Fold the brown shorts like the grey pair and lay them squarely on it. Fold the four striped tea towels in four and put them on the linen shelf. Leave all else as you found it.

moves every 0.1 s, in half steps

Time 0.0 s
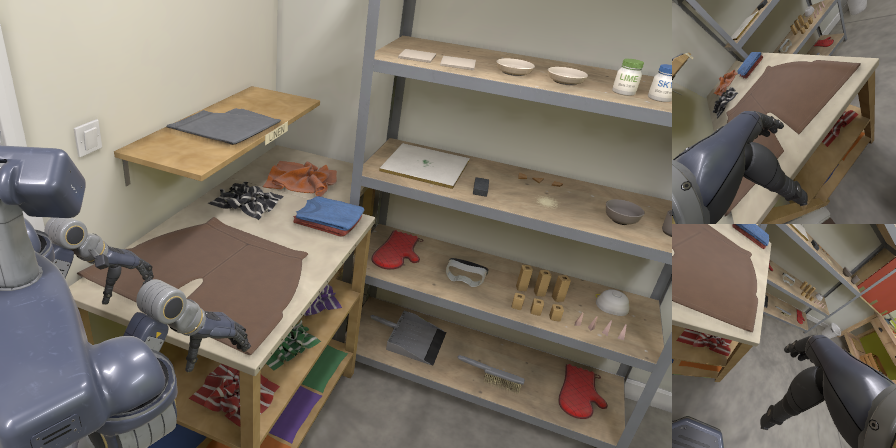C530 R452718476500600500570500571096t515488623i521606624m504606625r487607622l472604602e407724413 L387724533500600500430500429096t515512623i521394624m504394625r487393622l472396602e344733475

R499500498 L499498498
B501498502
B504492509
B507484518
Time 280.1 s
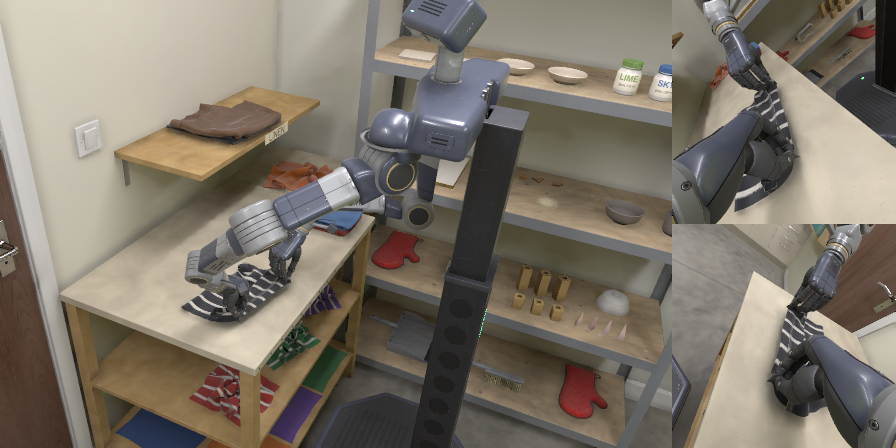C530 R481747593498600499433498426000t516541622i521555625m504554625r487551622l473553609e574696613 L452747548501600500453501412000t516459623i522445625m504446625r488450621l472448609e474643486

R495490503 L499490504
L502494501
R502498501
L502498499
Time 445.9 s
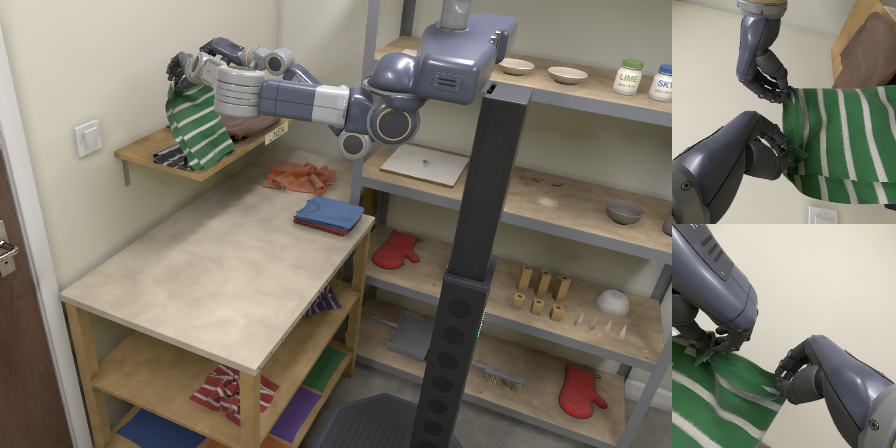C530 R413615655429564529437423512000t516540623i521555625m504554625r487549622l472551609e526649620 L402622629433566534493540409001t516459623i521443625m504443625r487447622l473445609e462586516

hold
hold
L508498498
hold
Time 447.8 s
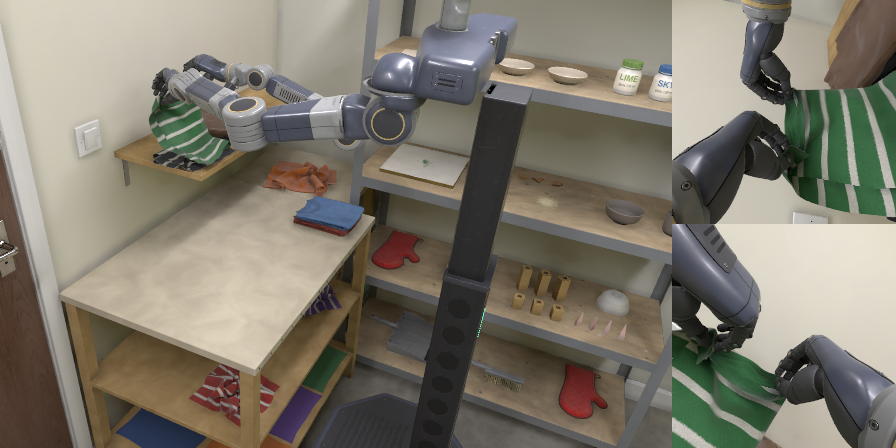C530 R398631664430565529436424513000t516540623i521555625m504554625r487549622l472551609e522644625 L388636637434567533494540408001t516459623i521443625m504443625r487447622l473445609e464609532

R483542513 L484534510
R485542512499500498500 L486534510500500500500
R486542510 L487534507499500498500
R493536506497500497500 L497530503497500497500
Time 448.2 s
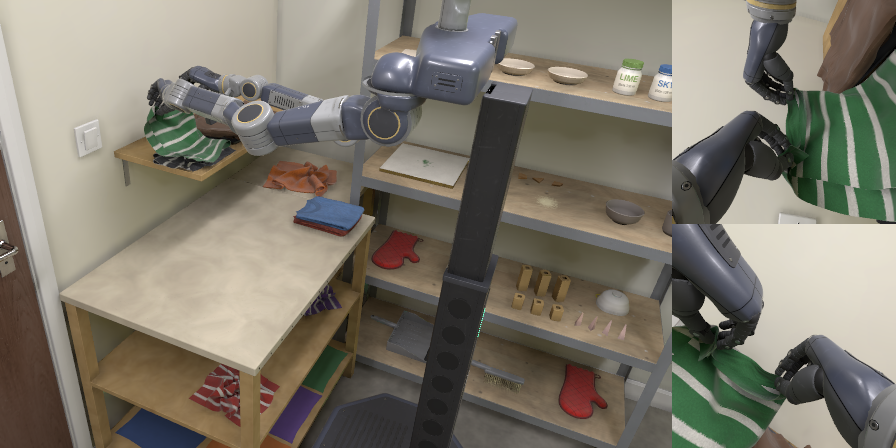C530 R394641667430566529435425513000t516540623i521555625m504554625r487549622l472551609e520642627 L384645639435568533495540408001t516459623i521443625m504443625r487447622l473445609e468614543

R504530501496500493500 L510520497497500495500
R526520489495500489500 L528508489496500491500
R544514480494500485500 L544504478494500485500
R548512477494500483500 L551506474492502484500e481480451
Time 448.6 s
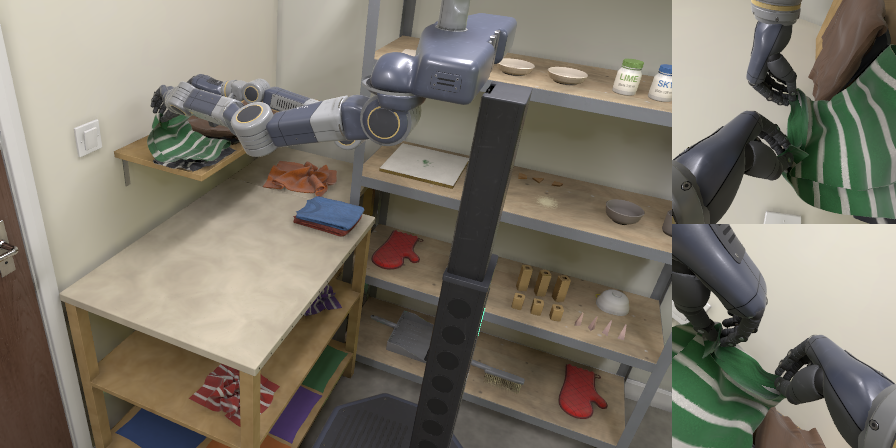C530 R398647665436572526429431516000t516540623i521555625m504554625r487549622l472551609e523646626 L388649638441574531497536407001t516459623i521443625m504443625r487447622l473445609e467614539

R546514480491502482500 L550508477490504484500
R543516483489504482500 L544512480489504482500
R540518485491504482500 L541514483487506481500
R540520485491504480500 L541516483487508481500
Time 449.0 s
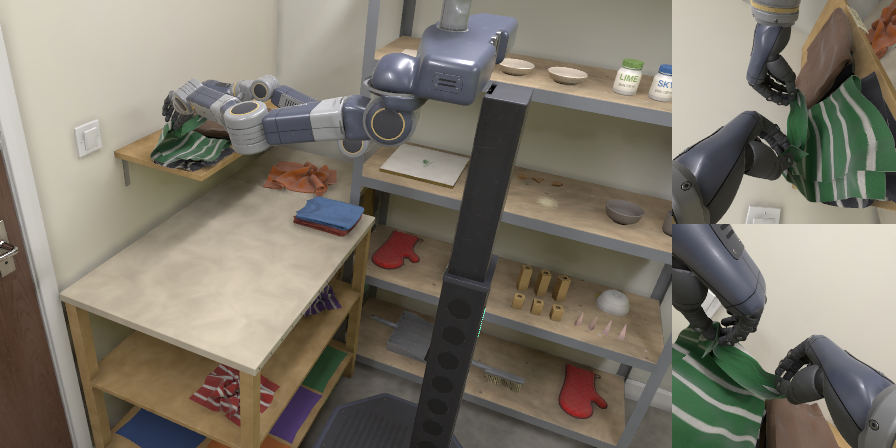C530 R408651661447582522421443522000t516540623i521555625m504554625r487549622l472551609e526649622 L398652633452584526498528404001t516459623i521443625m504443624r487447622l473445609e464610532

R540520485489504480500 L541516483487508483500
R537522482489504480500 L539518482487508483500
R537524482489506480500 L537520482489508480500
R534524487489508482500m501497499 L535522485489510480500
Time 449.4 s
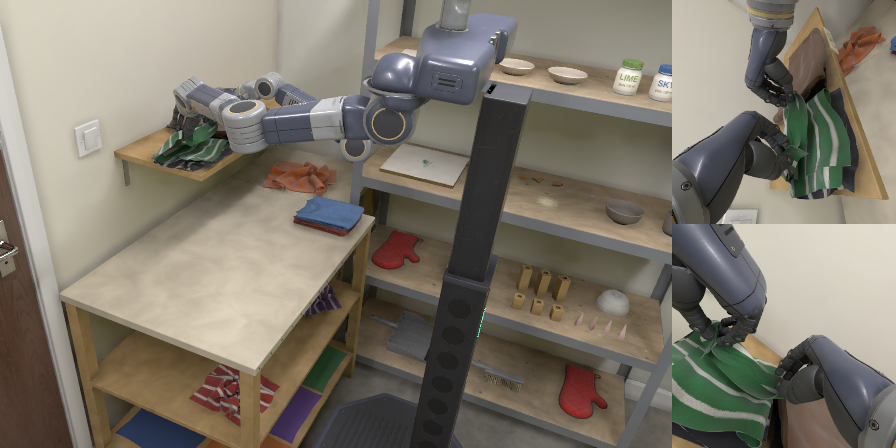C530 R416657657461590516414457529000t516540623i521555625m504554625r487549622l472551609e528651620 L406657629466592520496520402001t516459623i521443625m504443624r487447622l473445609e464609530

R530524488489510482500 L531522486487512483500
R522520490490508486500 L522518490490512486500
R515512494493506489500 L515512494493508489500
R510506497 L512506497
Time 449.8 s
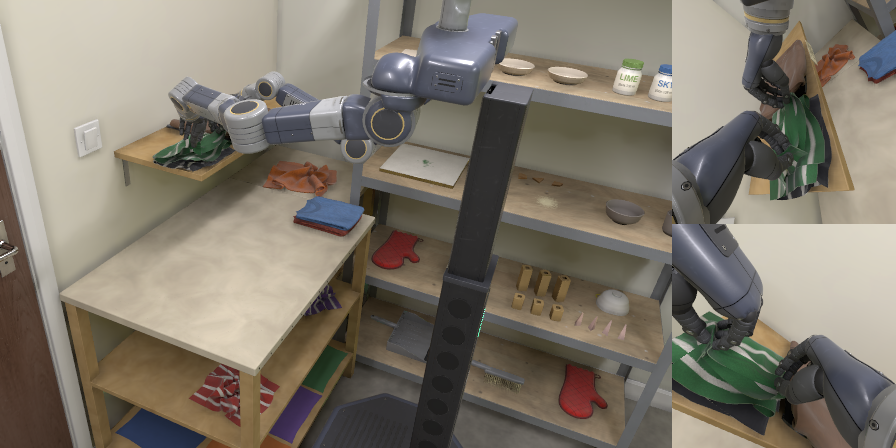C530 R421661655471595512413469537000t516540623i521555625m504553625r487549622l472551609e528651618 L411662627478596515490513401001t516459623i521443625m504443624r487447622l473445609e465610533

hold
L503498497500502500500
hold
hold
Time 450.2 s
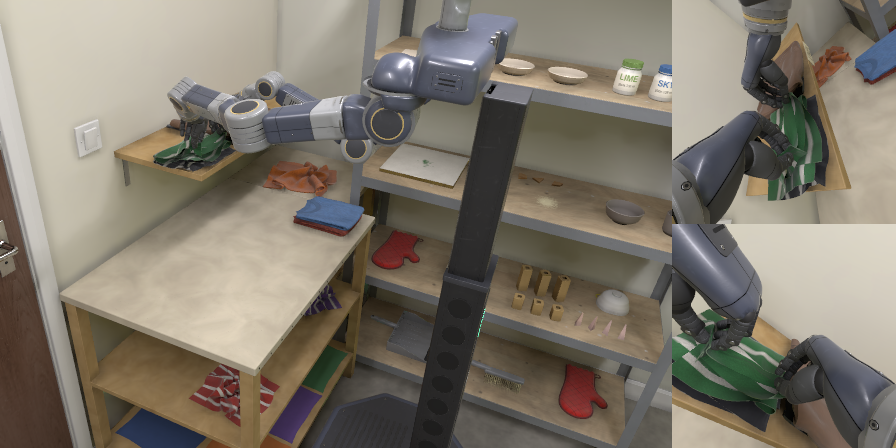C530 R422662655472595511412470538000t516540623i521555625m504553625r487549622l472551609e528651618 L411662627478596515488513401001t516459623i521443625m504443624r487447622l473445609e465610533

hold
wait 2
L504496499
hold
hold
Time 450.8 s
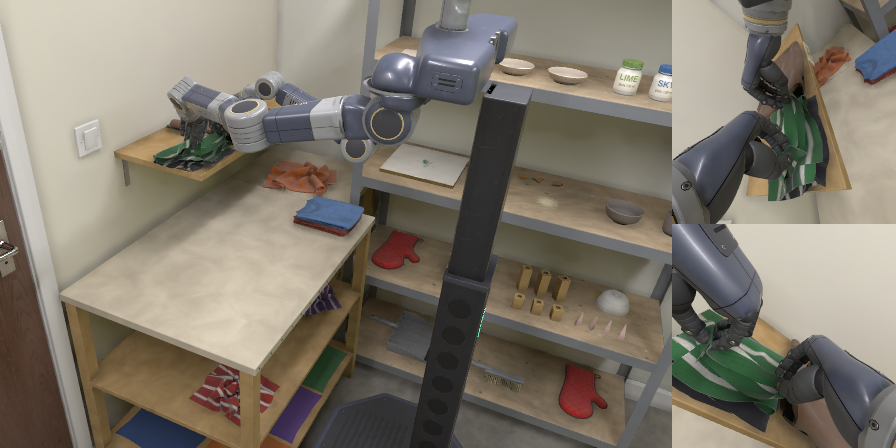C530 R422662655472595511412470538000t516540623i521555625m504553625r487549622l472551609e528651618 L411662627478596515488513401001t516459623i521443625m504443624r487447622l473445609e465610533

hold
R502508499499500496500 L501504498498500499500
R504516499497500495500 L501512498497502495500
R504518501497500495500 L502516499496502493500
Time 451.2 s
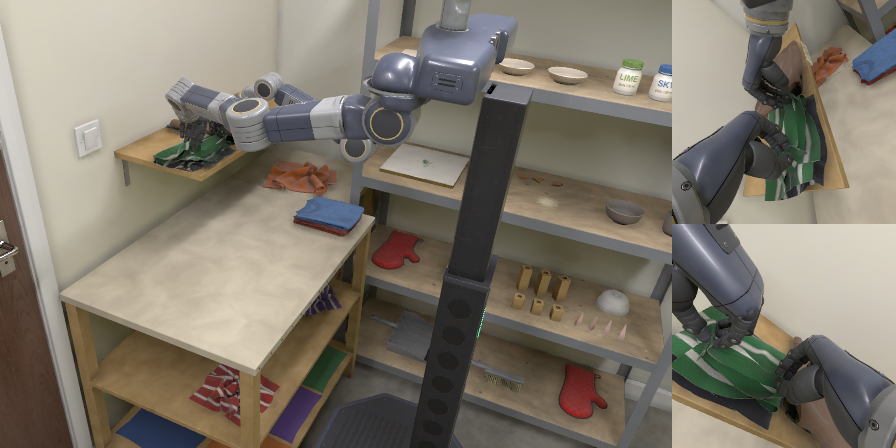C530 R422664655475596510412473538000t516540623i521555625m504553625r487549622l472551609e528651618 L411664627481597514488511401001t516459623i521443625m504443624r487447622l473445609e465610535

R504518501498500492500 L502516499496502493500
R504518501498500492500 L504514499497504495500
R504518501497500495500 L503514497497504495500
R504510499497500497500
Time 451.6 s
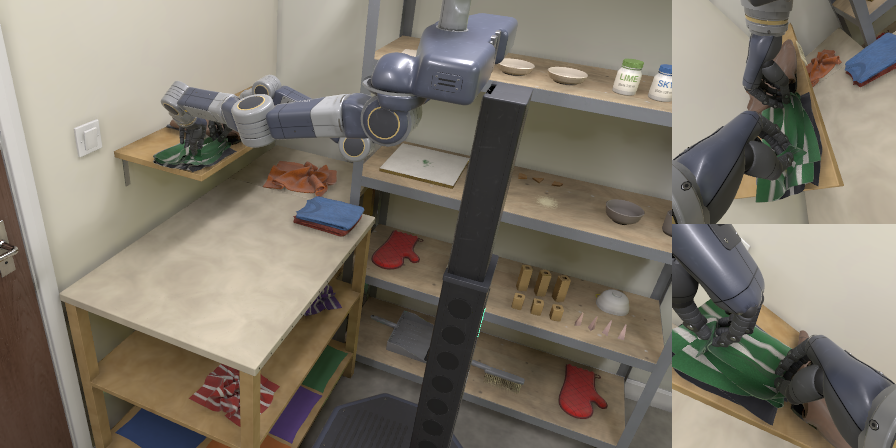C530 R422668655479598508410478538000t516540623i521555625m504553625r487549622l472551609e527650619 L411668627486598511486509401001t516459623i521443625m504443624r487447622l473445609e467610542

L506500498
R504498499
hold
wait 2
L505498497
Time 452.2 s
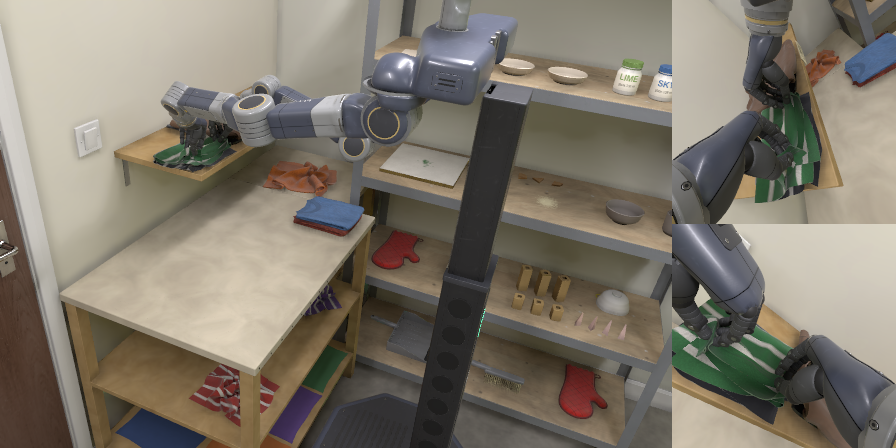C530 R422668655480598508410478538000t516540623i521555625m504553625r487549622l472551609e527650619 L411668627486598511486509401001t516459623i521443625m504443624r487447622l473445609e467610543

hold
hold
hold
R506498498t500505498i499496498m500499499r500501500l500501500 L507498494t500496499i500503499m500501500r500499500l499499500
R508498498t500497500i499504500m500507500r500509501l498507501 L506498492t499505501i500496500m500494501r500491500l499492501
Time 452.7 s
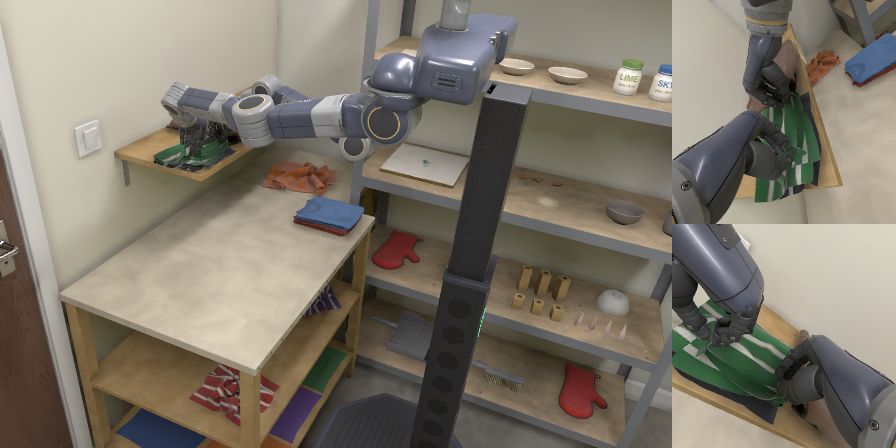C530 R423668655480598508410478539000t516540623i521555625m504553625r487549622l472551609e527650619 L411668626486598511486509401001t516459623i521443625m504443625r487447622l473445609e467610542

R507500496t499487501i500512500m500513500r500517501l500517501 L504498491t499515502i500488501m500488501r501487500l499487501
R507500496t499484502i500515501m500516501r500521501l501520500 L504498491t499518501i500486500m500486500r500483500l501487500
R508498498t499486501r500513499l501513499 L504498491l500491500
R508498498i500506500r500507499l501507499 L504498493i500495500l501492499
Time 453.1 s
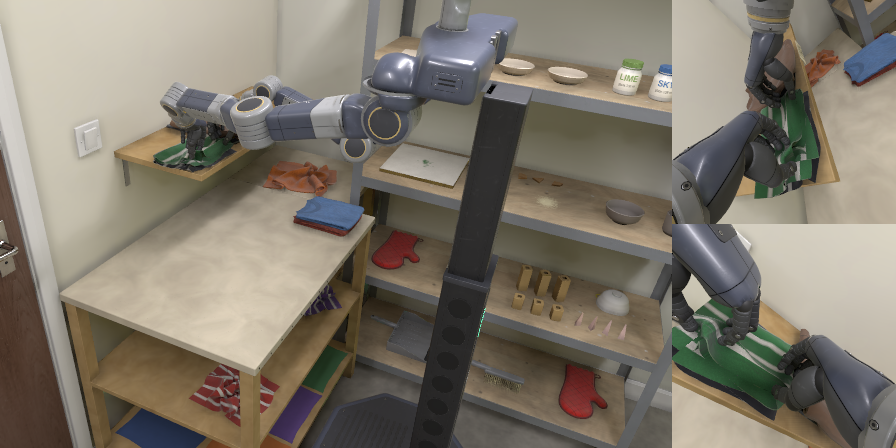C530 R424668654480598508410478538027t515526624i521569626m504569626r487569622l472570609e528651618 L411668625486598511486509401030t515475624i521430625m504430625r487431622l472431610e467611540

R507498496t500497500m500502500 L504498493t500503500
R507498496 L504498493
R510498497 L504498493l500499500
L504498493
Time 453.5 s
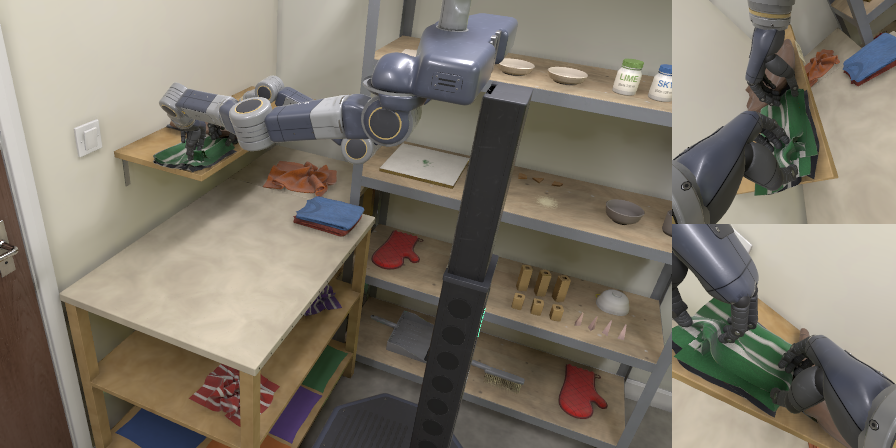C530 R425668654480598508410478539032t515523624i521570625m504570626r487571622l472572609e529652618 L411668624486598511486509401035t515478624i521428625m504428625r487428622l473426609e466611539

R505500497
L505498497
R504498499
hold
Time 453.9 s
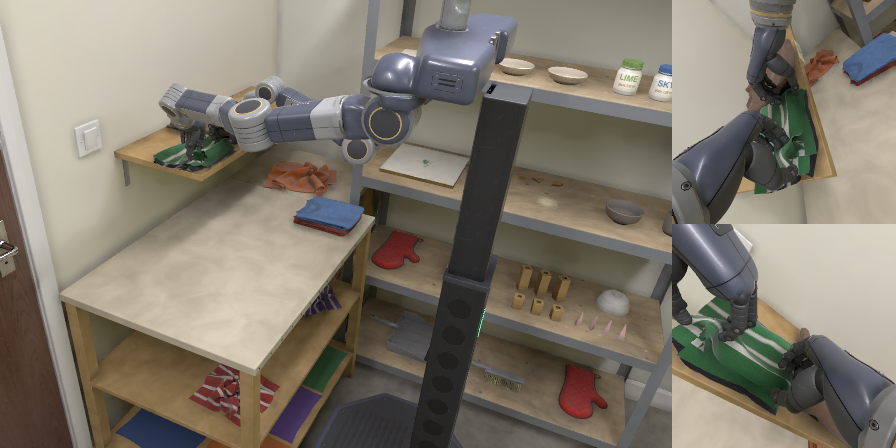C530 R425668654480598508410478538032t515523624i521570625m504570626r487571622l472572609e529652618 L411668623486598511486509401035t515478624i521428625m504428625r487428622l472426609e466611538

hold
hold
R504492499 L506498484e495496489
R506484498 L506498469e492500469
R511468495 L506496453e493502448
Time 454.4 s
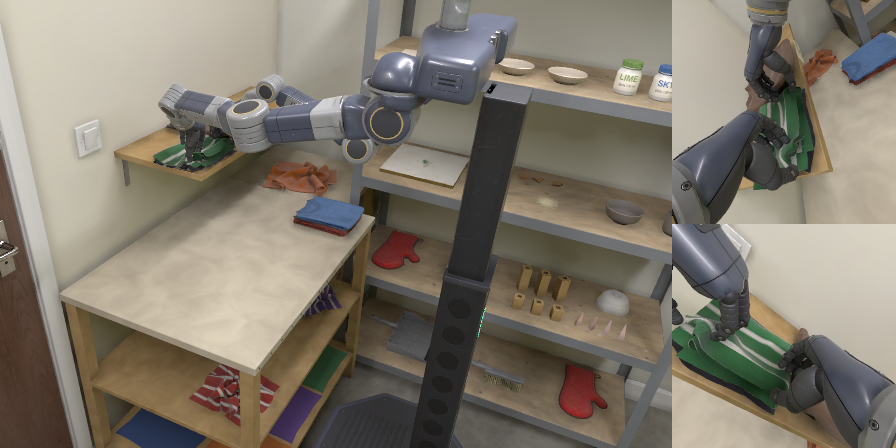C530 R426667654480598508410478539032t515523624i521570625m504570626r487571622l472572609e529652618 L411668620486598511486509401035t515478624i521428625m504428625r487428622l472426609e465611534

R517456494 L508494442502498499500
R525450493503498503500 L511486446504490501500
R531454494505496505500 L516478459509482502500
R536462495506494507500 L519468470511476503500
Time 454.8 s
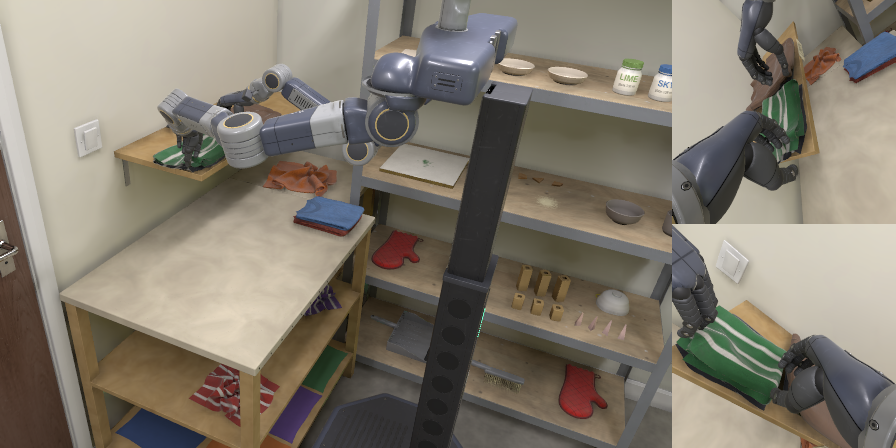C530 R430657652477597509410476537032t515523624i521570625m504571626r487571622l472572609e530653617 L412665609484598514493513401035t515478624i521428625m504428625r487428622l472426609e464612516

R538466496506492509500 L519458477513474503500
R538468496507494511500 L522454482513472503500e506476436
R538472496507494511500 L525456483513470503500e506464443
R539474498506492509500 L529460484513470503500e506456451
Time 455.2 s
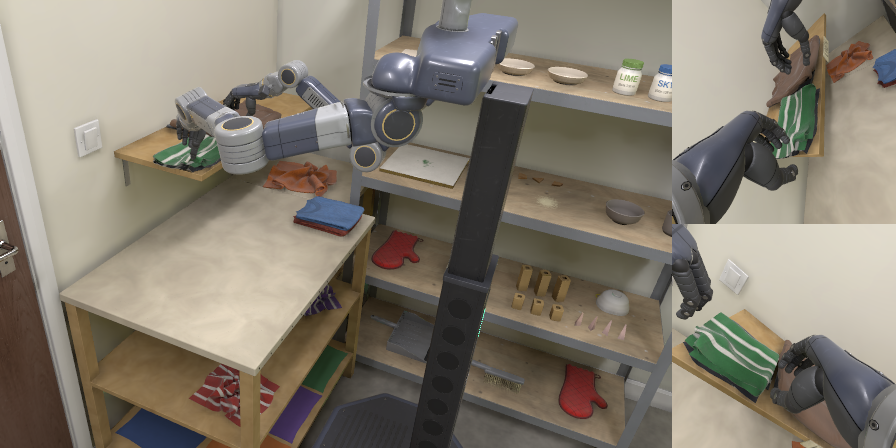C530 R438650651470594513411467531032t515523624i521570625m504571626r487571622l472572609e536657617 L416656605478596519514523404035t515478624i521428625m504428625r487428622l472426609e465606501

R539476498506492507500 L531464484512470505500
R539476498506494507500 L537468484510472506500e507456465
R539476500504494507500 L542470487511472503500e511498470
R541478500504492507500 L544470486511470503500e515536471
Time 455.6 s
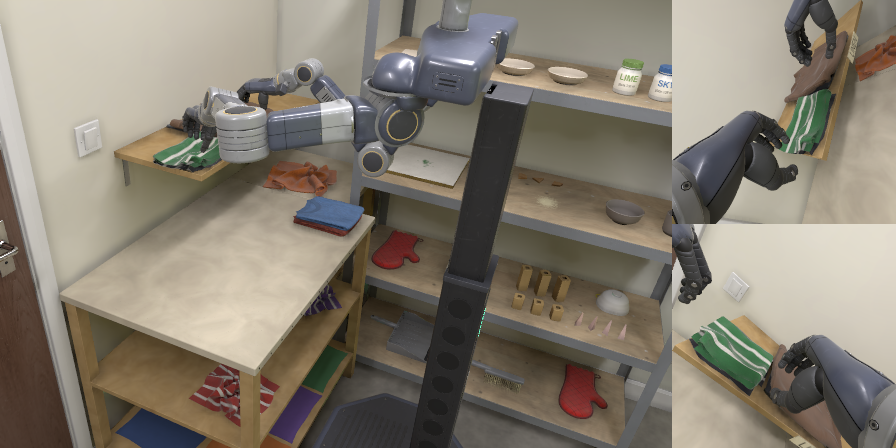C530 R445645651463592516411461524032t515523624i521570625m504571626r487571622l472572609e541660617 L423649601470593522533531411035t515478624i521428625m504428625r487428622l472426609e467599492

R542482501506492507500 L541470483510468506500e517554477
R542482501506492507500 L541470483510468506500e516558483
R542484501504492507500 L543472483510470506500e514552496
R533488502503494505500 L538476486508476506500e510540499
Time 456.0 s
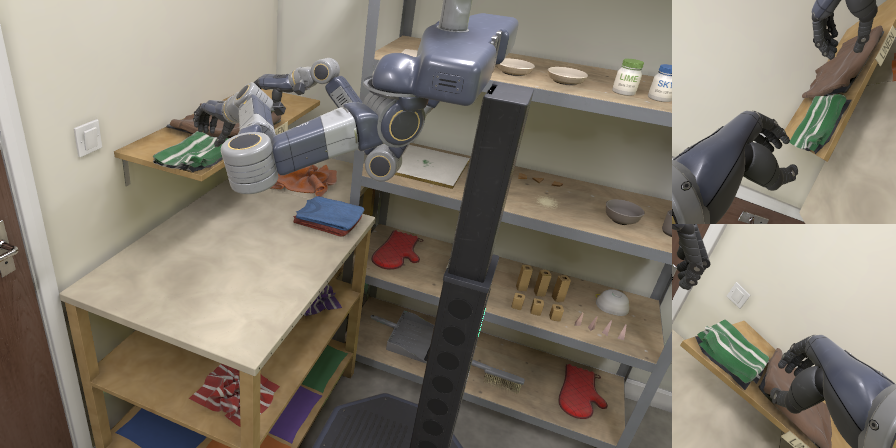C530 R454641651457589517412455517032t515523624i521570625m504571626r487571622l472572609e547663618 L432642597461590521551540424035t515478624i521428625m504428625r487428622l472426609e471611488

R525492502503496503500 L527484491505482505500e505526503
L513492495502490501500
R504500501
hold
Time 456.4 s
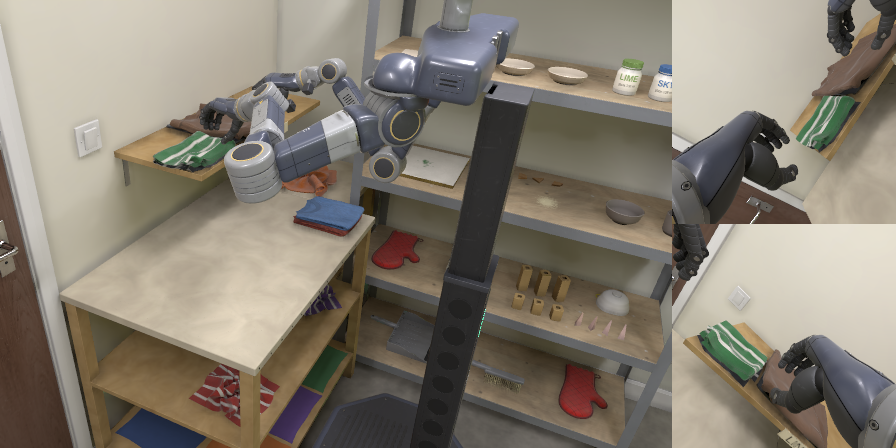C530 R457640651456588517413453515032t515523624i521570625m504571626r487571622l472572609e549664618 L435640596458588520557543430035t515478624i521428625m504428625r487428622l472426609e472615488

hold
hold
L506498500
R514502498500498500500t500496500i500504500m500504500r500504500l500505500 L514502498t500503500i500497500m500497500r500497500l500497500
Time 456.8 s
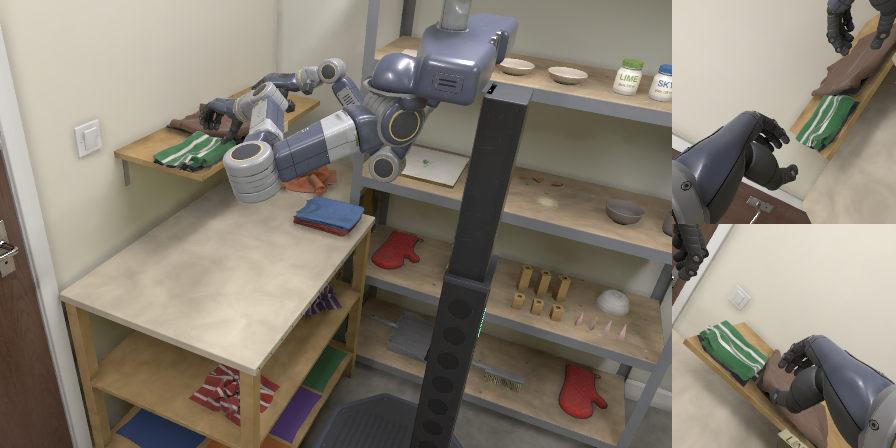C530 R457640651456588517413453515032t515523624i521570625m504571626r487571622l472572609e549664618 L435640596458589520557543430035t515478624i521428625m504428625r487428622l472426609e472615488

R529508499497496497500 L528508497501502496500
R548518496496492491500 L548514494499502490500
R568526492495486487500l500501500 L570520490498504486500
R578530492493484487500 L582524489498504484500e509512487
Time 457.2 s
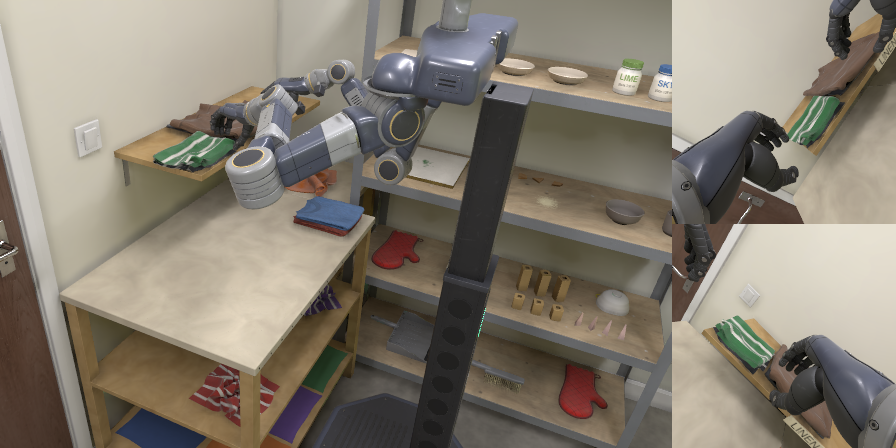C530 R467644650460591512409459510040t515519624i521574625m504574626r487575622l472577609e555666618 L445643594464591521558539429040t515481624i521426625m504425625r487426622l472423609e474618486

R582532491492484486500 L584526488497504482500e508510492
R582532489494484485500 L582526489497504482500e509514494
R580532489494484485500 L580528489497504482500e509518494
R570530492494486485500 L570524490498504486500e509518496
